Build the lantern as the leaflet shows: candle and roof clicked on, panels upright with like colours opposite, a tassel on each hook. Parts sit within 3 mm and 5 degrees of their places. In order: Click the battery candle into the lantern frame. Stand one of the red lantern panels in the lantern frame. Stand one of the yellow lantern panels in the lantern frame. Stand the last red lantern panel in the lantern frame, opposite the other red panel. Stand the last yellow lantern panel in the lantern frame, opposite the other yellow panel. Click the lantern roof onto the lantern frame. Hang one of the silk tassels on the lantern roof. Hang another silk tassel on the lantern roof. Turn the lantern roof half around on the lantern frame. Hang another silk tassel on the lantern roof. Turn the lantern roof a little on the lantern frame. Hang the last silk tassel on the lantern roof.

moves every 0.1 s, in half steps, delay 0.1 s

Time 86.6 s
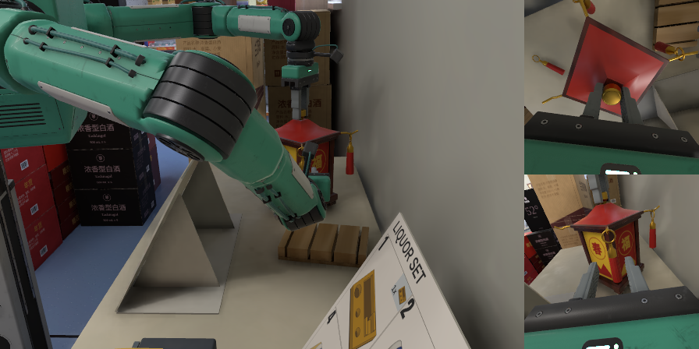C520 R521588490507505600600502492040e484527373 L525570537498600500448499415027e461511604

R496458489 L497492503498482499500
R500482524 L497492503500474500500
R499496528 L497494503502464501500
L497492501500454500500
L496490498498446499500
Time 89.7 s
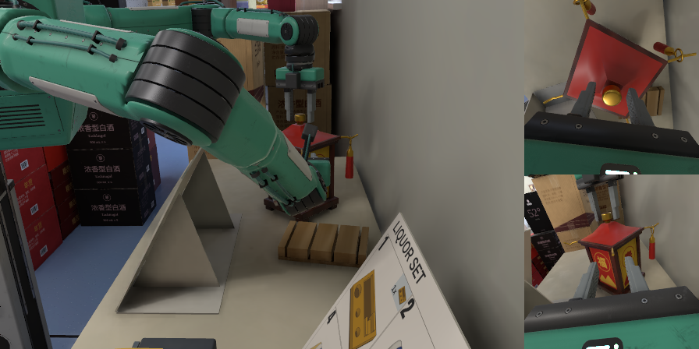C520 R520581489507505600600502493040e482521368 L525573537500600499585499447048e460513605

hold
hold
hold
L496482500e501490498
L497468501e501482498
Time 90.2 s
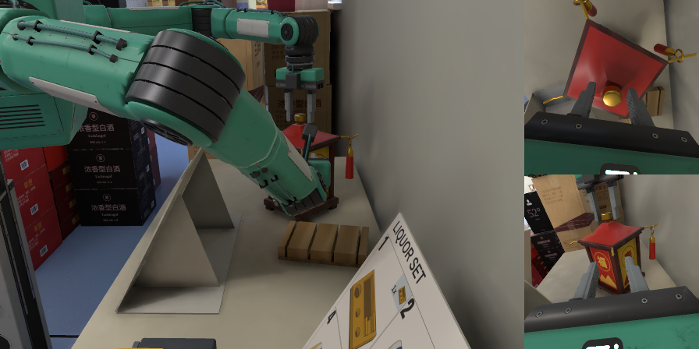C520 R520581489507505600600502493040e482521368 L525573537500600499585499447048e460513605

L497468501e501486498
L497482503e501496498
L497490501e502494496
Le502496496
Re506494507 L497496501
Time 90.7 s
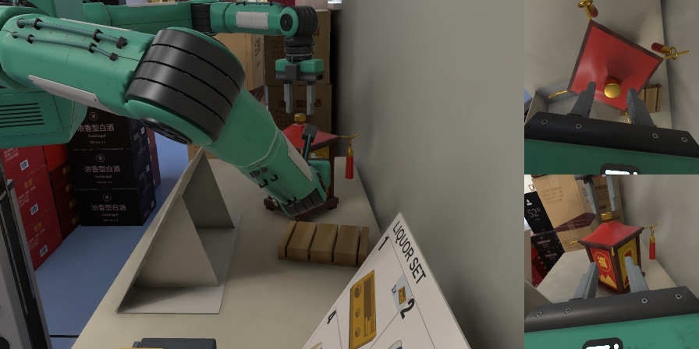C520 R520581489507505600600502493040e482521368 L524568537500600499585499447048e460509605

hold
hold
hold
hold
R497494501 L497494501
